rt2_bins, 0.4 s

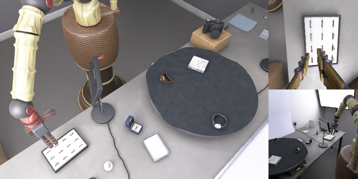R 700 -386 84, 11 5 -99, 92 38 12, 22. Camera 1194 -142 1012, -55 21 -81, 37 93 0

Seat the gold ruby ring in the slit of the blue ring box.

0 128 129 125 129 128 127 212
